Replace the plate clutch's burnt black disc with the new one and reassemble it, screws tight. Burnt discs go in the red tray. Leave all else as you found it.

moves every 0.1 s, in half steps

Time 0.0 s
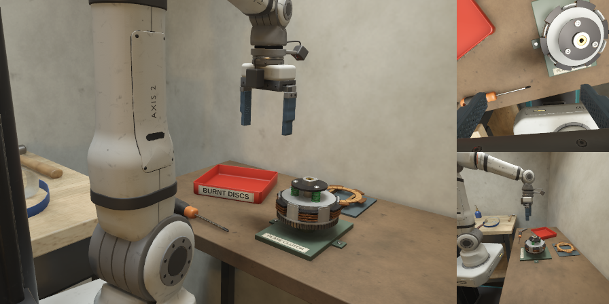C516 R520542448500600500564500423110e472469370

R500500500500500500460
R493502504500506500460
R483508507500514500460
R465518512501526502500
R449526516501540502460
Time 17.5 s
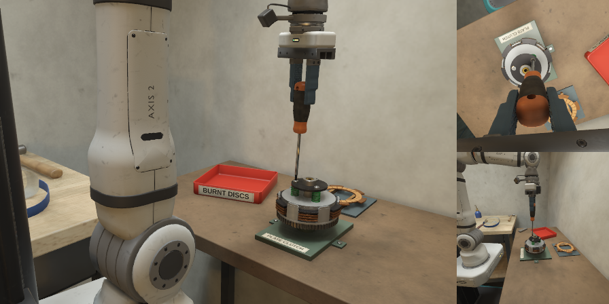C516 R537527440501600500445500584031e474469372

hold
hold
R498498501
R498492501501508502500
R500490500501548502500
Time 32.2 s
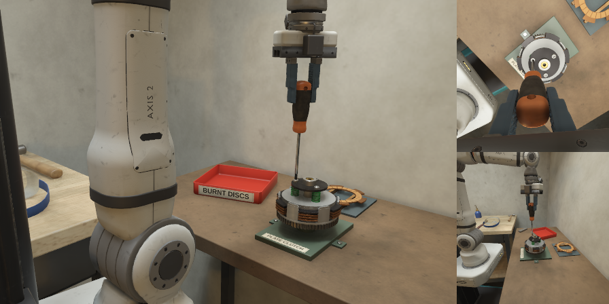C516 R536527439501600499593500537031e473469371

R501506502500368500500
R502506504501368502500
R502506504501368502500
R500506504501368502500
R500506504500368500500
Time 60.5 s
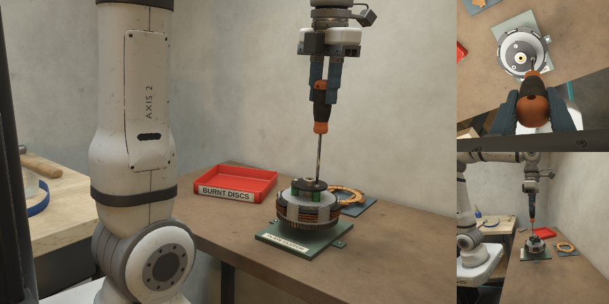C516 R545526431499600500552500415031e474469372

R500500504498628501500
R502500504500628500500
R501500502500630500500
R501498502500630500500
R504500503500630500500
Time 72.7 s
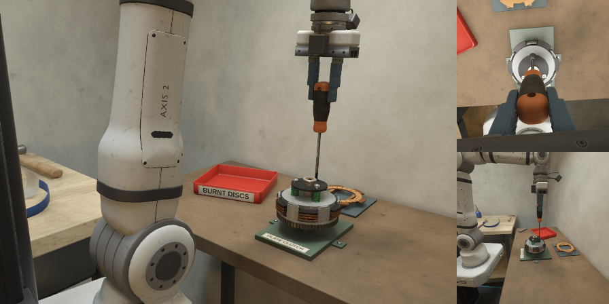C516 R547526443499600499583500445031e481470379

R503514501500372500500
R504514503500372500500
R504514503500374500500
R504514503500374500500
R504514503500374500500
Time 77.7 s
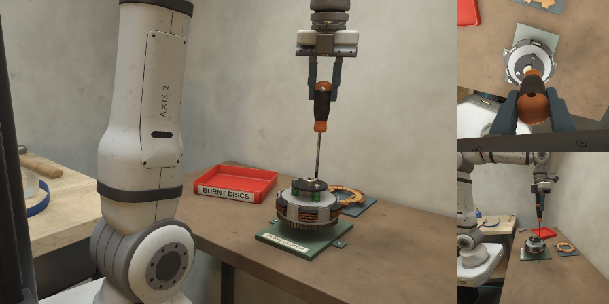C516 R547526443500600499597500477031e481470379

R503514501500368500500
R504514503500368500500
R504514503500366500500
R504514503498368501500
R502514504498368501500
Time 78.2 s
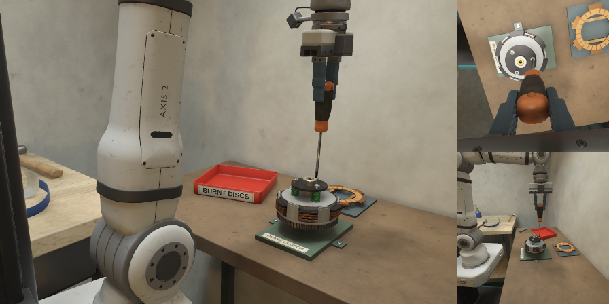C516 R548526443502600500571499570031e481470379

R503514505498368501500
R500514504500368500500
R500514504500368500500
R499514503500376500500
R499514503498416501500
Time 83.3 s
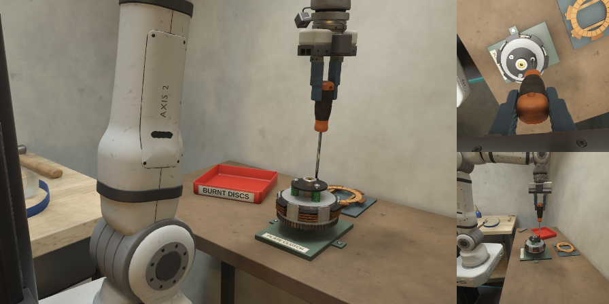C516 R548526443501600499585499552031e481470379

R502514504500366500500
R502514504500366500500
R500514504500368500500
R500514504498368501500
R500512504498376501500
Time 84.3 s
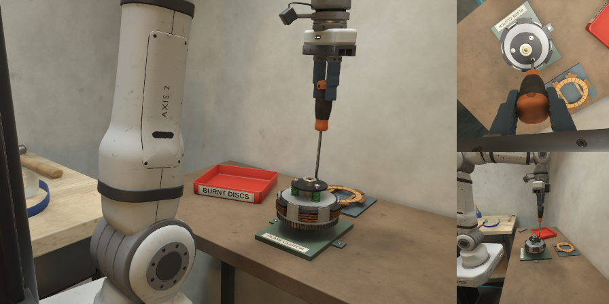C516 R549526444501600500465500594031e482470379

R500498496500628500500
R498500496498628501500
R498500496498630501500
R499500498498630501500
R496498497500630500500
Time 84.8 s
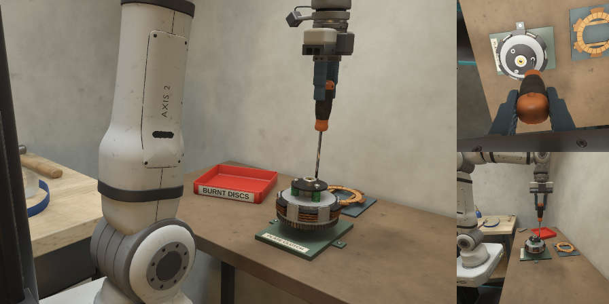C516 R548526443501600499575500566031e482470379

R496500497500628500500
R495500498500628500500
R496500500498630501500
R496498502499630503500
R496498502501630502500
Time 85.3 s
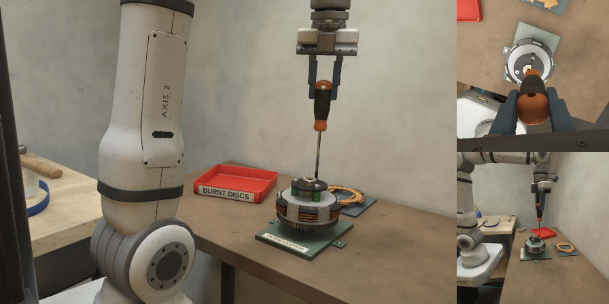C516 R547525443499600499593500462031e482470379

R498500501500630500500
R498500501498630501500
R499500503498628501500
R500500504500628500500
R499498503500630500500
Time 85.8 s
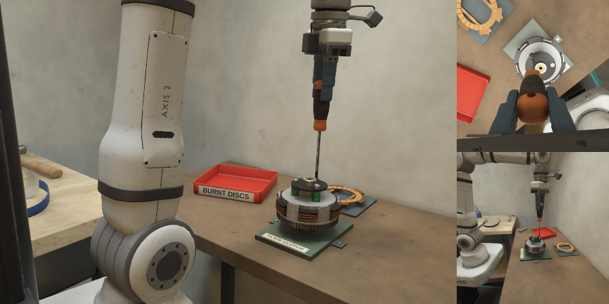C516 R547526444498600500508500400031e482470379

R499498503500630500500
R502500504500630500500
R502500504500630500500
R501500502500622500500
R503498501500580500500
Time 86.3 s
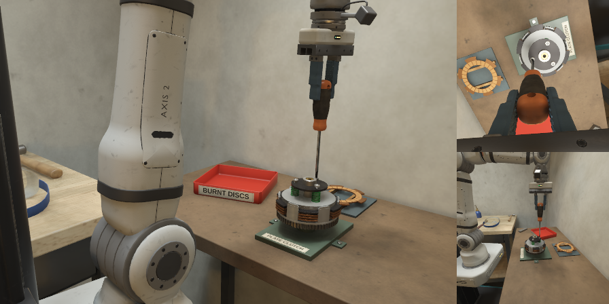C516 R547526444499600501414500448031e481470379

R500500500500534500500
R500500500
hold
R500498500
R500504500
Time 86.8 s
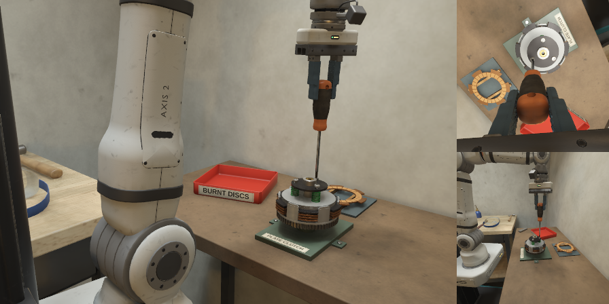C516 R547526444500600502408500462031e481470379

R500512500
R499514498500474500500
R499514498498426501500
R499514498498388501500
R499514498498372501500
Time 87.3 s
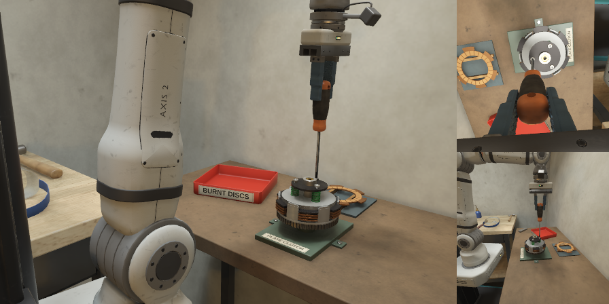C516 R547526444499600501439501421031e481470379

R498514496500370500500
R500514496500368500500
R501514497498368501500
R502514499498370501500
R504514498498370501500
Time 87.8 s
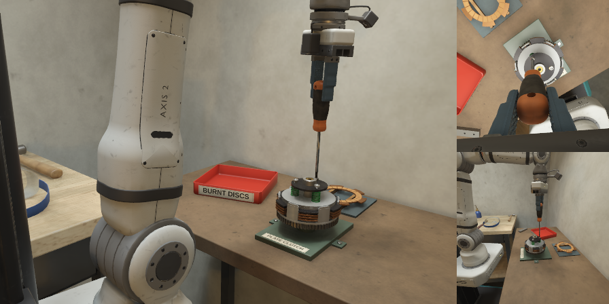C516 R547526443499600500544500410031e481470379

R504514498500368500500
R504514498500368500500
R503514501500370500500
R503514501500370500500
R503514501500368500500
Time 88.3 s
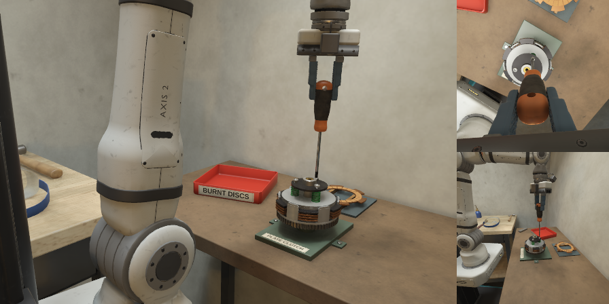C516 R548526443500600499599500488031e481470379

R504514503500368500500
R504514503500370500500
R504514503498370501500
R502514504498368501500
R502514504498368501500
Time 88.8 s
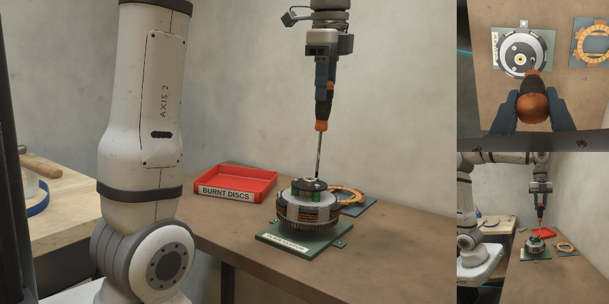C516 R548526443502600500544499590031e481470379

R502514504500368500500
R500514504500370500500
R500514504498370501500
R500510504498396501500
R501502502498442501500
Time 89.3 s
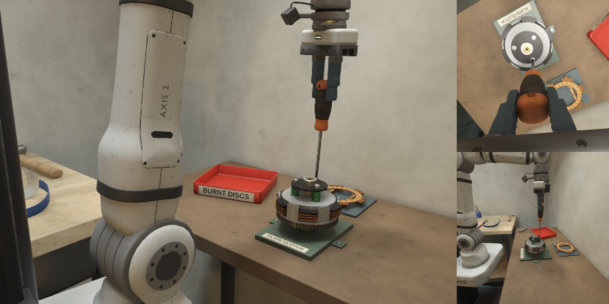C516 R548526444501600501449500586031e481470379

R500498500498508501500
R499498498498570501500
R500498496500612500500
R500498496500626500500
R500498496499628503500
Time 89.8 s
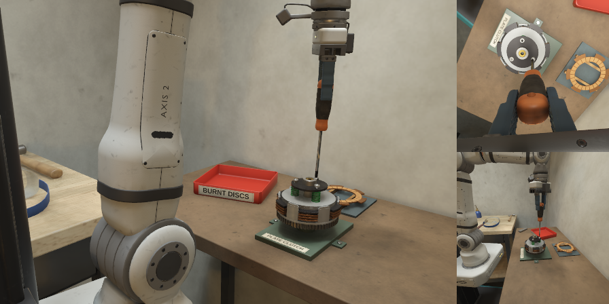C516 R548525443502600500508500600031e481470379

R499500498499628503500
R499500498500630500500
R496500497500630500500
R496498497498630501500
R496500497498628501500
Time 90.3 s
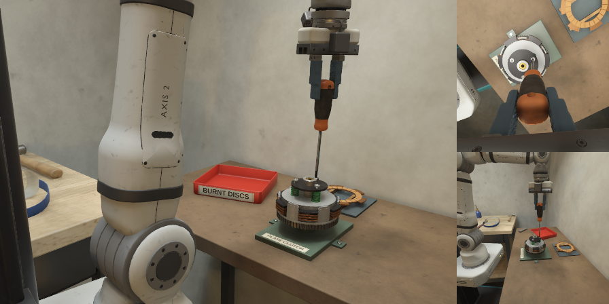C516 R548525443500600499596500527031e481470379

R496500500498628501500
R496500500500630500500
R496498502500630500500
R496500502500630500500
R496498502500630500500
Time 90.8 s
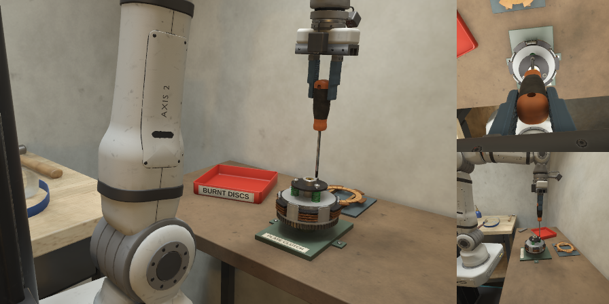C516 R547525443499600499567500426031e481470379

R498500501501630502500
R499498503501628502500
R499500503498628501500
R500500504498630501500
R502500504500630500500
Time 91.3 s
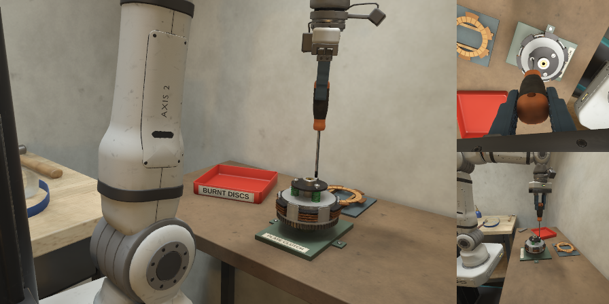C516 R547525444499600500474500403031e481470379

R504500503500630500500
R503498501500630500500
R501504502500602500500
R500512500500556500500
R499514498500490500500
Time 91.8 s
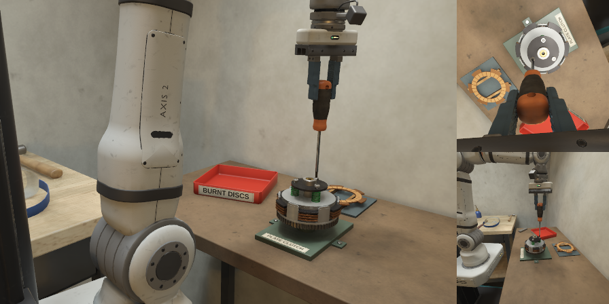C516 R547526444500600502408501461031e481470379

R499514498498428501500
R499514498498386501500
R499514498497372499500
R499514498498368501500
R501514497498368501500
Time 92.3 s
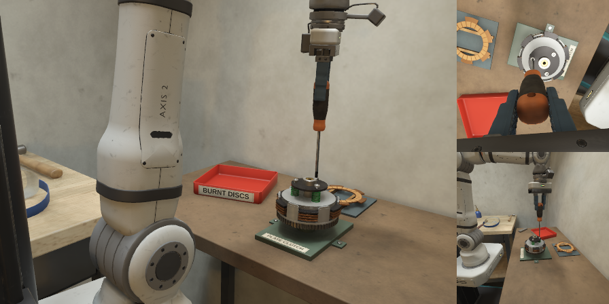C516 R547526444499600501479501402031e481470379

R501514497498368501500
R501514497500368500500
R503514496500368500500
R504514498500368500500
R504514500500368500500
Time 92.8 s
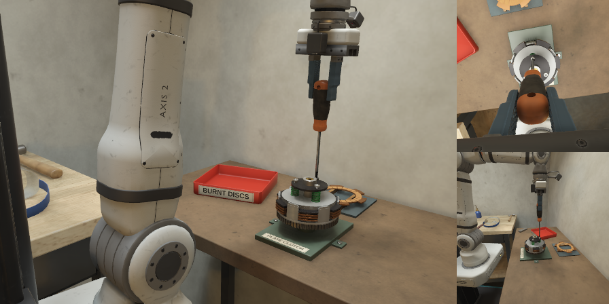C516 R547526443499600500571501429031e481470379

R503514501499366498500
R504514500500366500500
R505514502500368500500
R504514503498368501500
R502514504498368501500
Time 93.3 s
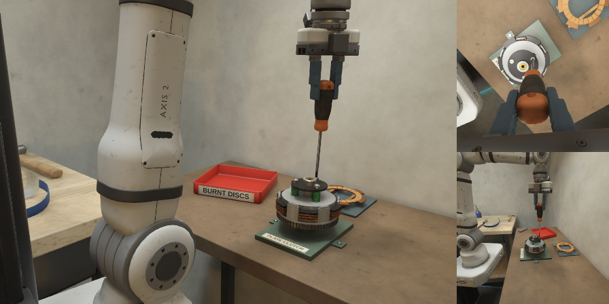C516 R548526443501600499590500543031e481470379

R502514504500368500500
R502514504500368500500
R502514504498368501500
R503514505498368501500
R500514504498368501500
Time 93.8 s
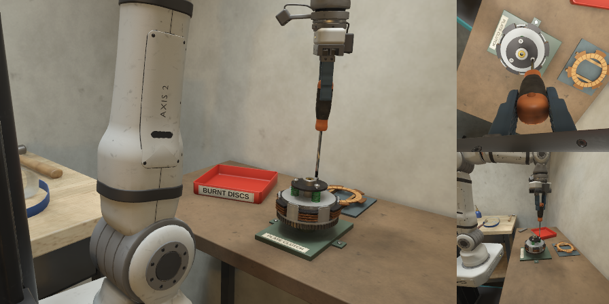C516 R548525444502600500502500600031e481470379

R500514504500368500500
R499514503500394500500
R501514502498440501500
hold
hold
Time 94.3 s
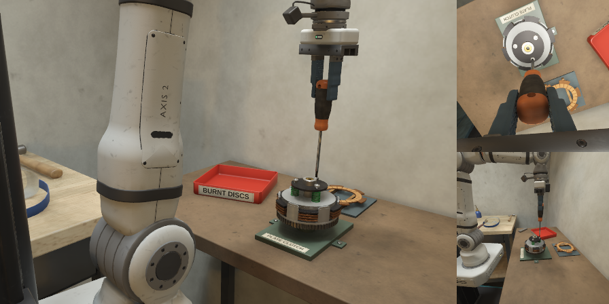C516 R548525444502600501446500584031e481470379

R500514500
R500512500
R500506500
R500498500498506501500
R502498499499548503500
R501498497499594503500
R501498497500622500500
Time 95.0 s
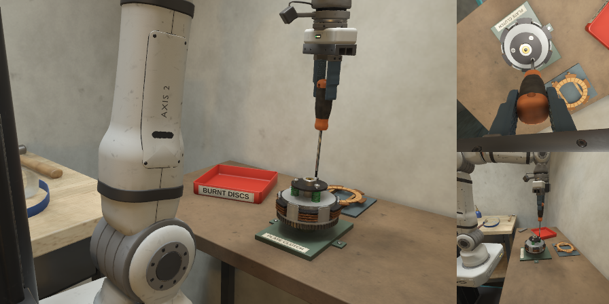C516 R549525444501600501475500597031e482470379

R498498496498628501500
R498498496498630501500
R498500496498630501500
R498500496500630500500
R496500497500628500500
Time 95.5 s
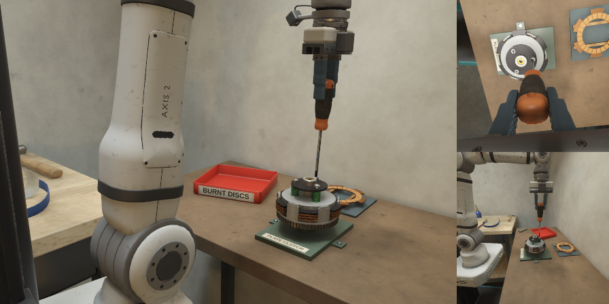C516 R548525443501600499575500566031e481470379

R496500497500628500500
R497500499498630501500
R496500500498630501500
R496500502498630501500
R496500502500628500500
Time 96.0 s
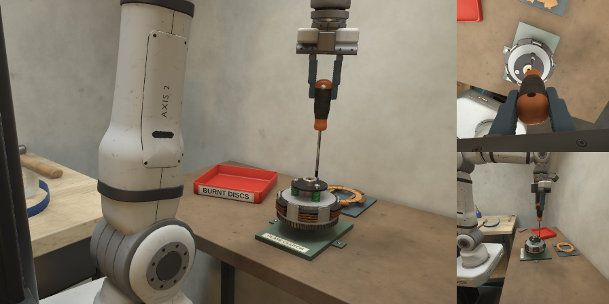C516 R547525443499600498593500462031e481470379

R496498502500630500500
R498498501500630500500
R499498503501630502500
R500500504500628500500
R499500503500628500500
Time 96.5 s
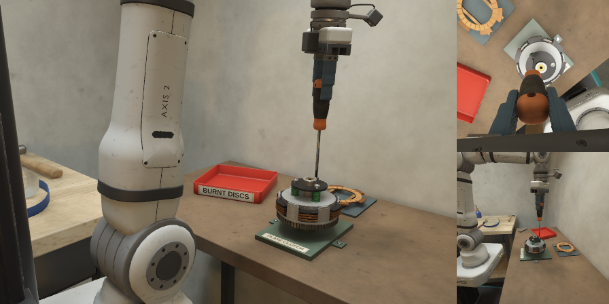C516 R547525444498600500518500402031e481470379

R499500503500630500500
R501500502500630500500
R504498503500630500500
R504500503500622500500
R503508501500580500500
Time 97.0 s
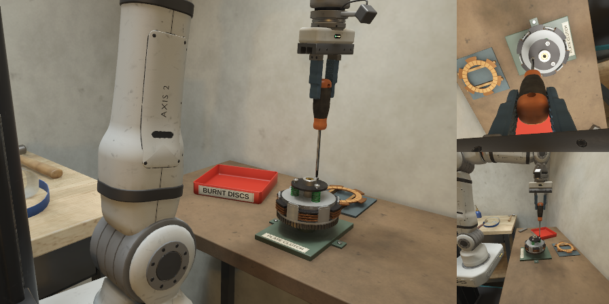C516 R547525444499600501420500440031e481470379

R500514500500526500500
R499514498500458500500
R499514498498404501500
R499514498498376501500
R499514498498368501500
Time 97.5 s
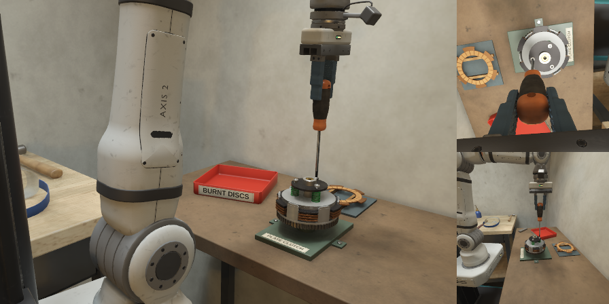C516 R547525444499600502439501421031e481470379

R499514498500368500500
R501514497500368500500
R501514497500368500500
R501514497500368500500
R502514499500368500500
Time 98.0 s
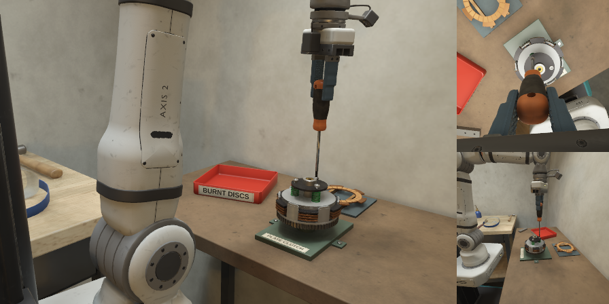C516 R547525443499600500534501406031e481470379

R504514498500368500500
R504514500500368500500
R504514500500368500500
R504514503499368498500
R504514503500368500500
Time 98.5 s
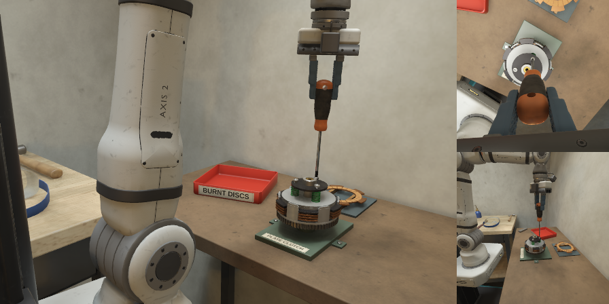C516 R548525443500600499600500499031e481470379

R504514503500368500500
R504514503500368500500
R502514504500368500500
R503514505498366501500
R503514505498366501500
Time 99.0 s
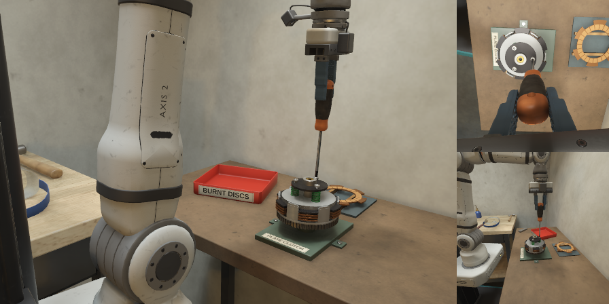C516 R548525443502600500545499589031e481470379

R500514504500368500500
R499514503500368500500
R499514503500376500500
R500514504498418501500
R501514502498464501500
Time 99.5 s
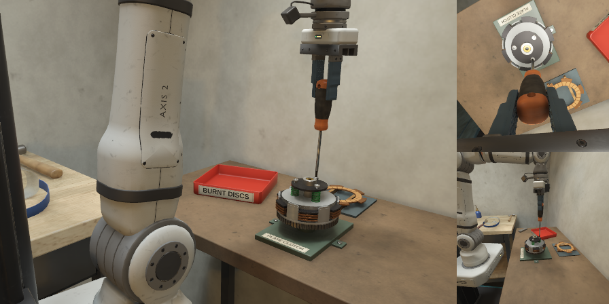C516 R548525444501600501449500586031e481470379

hold
R500514500
hold
R500506500498498501505
R500490500
R494470501499510503500
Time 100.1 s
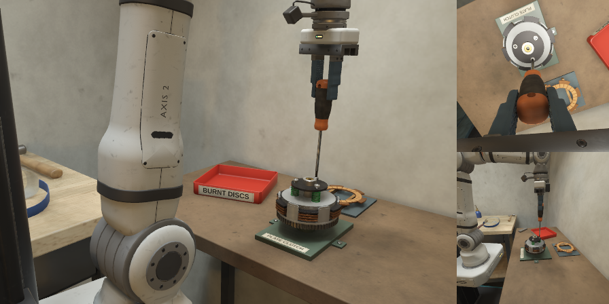C516 R548525444501600501446500584031e481470379

R483450502499532503500
R471456502497556504500
R461478503497578506500
R454500504498592510500
R453512505500596509500
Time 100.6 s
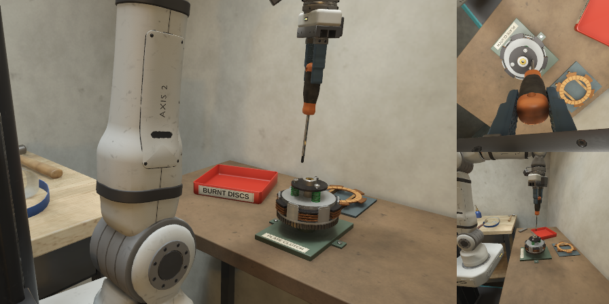C516 R541518445497600500495500600031e479469378

R453516505500596509500
R453520505502596508500
R454522507502598508500
R454522507504596507500
R455524508506596506500
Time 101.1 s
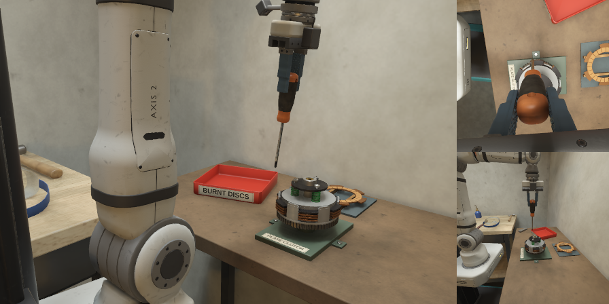C516 R530523446493600507570500571031e474469372

R455524506507596505500
R457524505507596505500
R458524507506596503500
R458524507508596502500
R458524507507596501500
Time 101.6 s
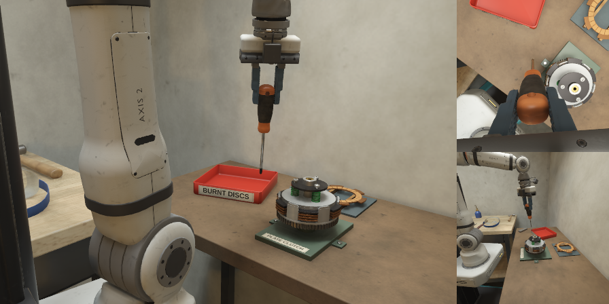C516 R519529448501599516600500497031e467470362

R459524504509596500500
R462526505508596498500
R461526503507596496500
R460524501505596497500
R460524501504596495500
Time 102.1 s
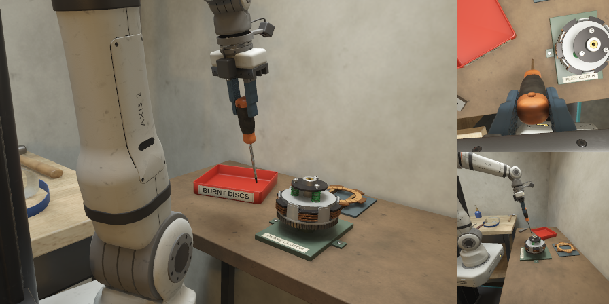C516 R509536449518597515566500425031e467471354

R459524499504596495500
R458526498502596495500
R458526498502596495500
R458526498501596493500
R457528496498596492500
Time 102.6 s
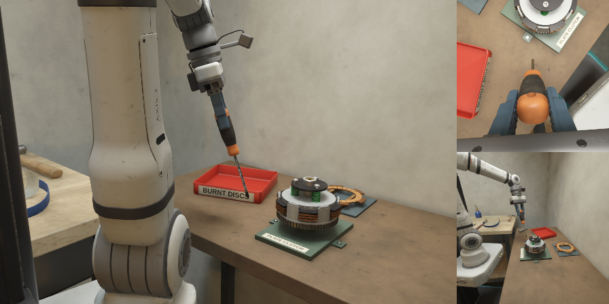C516 R500541449529596499498500400031e472469360

R459534495496590493500
R461548498497580495500
R470556498498562496500
R483556498499536498500
R484550504501516502500
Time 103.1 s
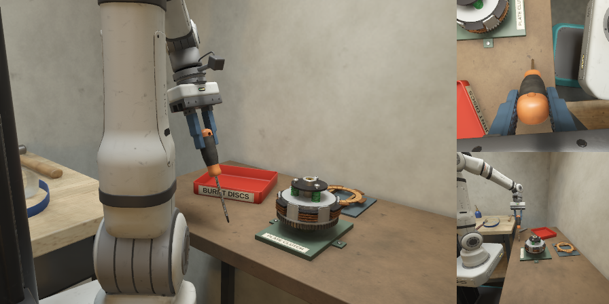C516 R490554449526594478436500423031e473469374

R477540517505504504500
R462538531508500507500
R454542541511500512505
R450550543512500514500
R452554542513500516500
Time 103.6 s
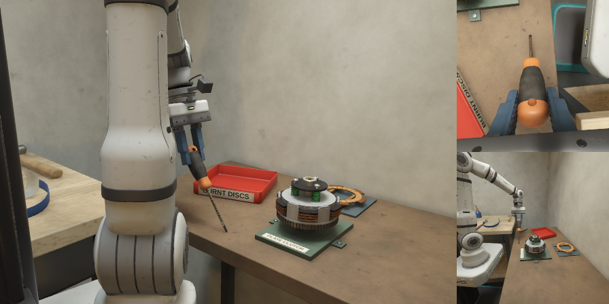C516 R482564456519597483434500425032e472470382

R455560538513500516500
R462564534513500516500
R466568530512500514500
R472572524512500514500
R476572519514500513500
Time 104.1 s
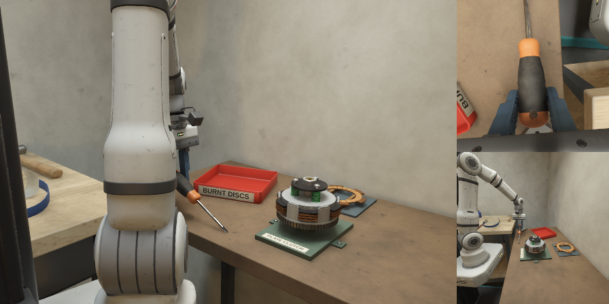C516 R472581464508599493434500425032e472471392

R482570514511500512500
R490558510510500510500
R494544506506502508500
R498526501506502506500
hold
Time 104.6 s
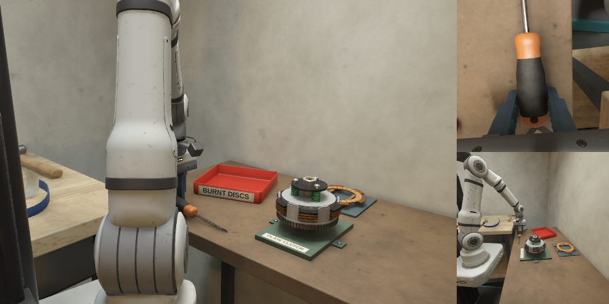C516 R469594467501600499434500425032e472473398

R500502500501500502516
hold
hold
hold
hold
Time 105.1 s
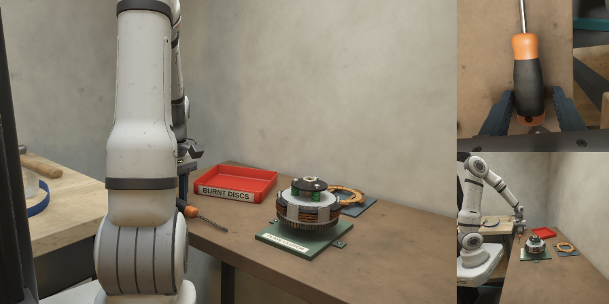C516 R469594467500600500434500425048e472473399

hold
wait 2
R500484500
R500466500
R501448502
R505442502500498500496
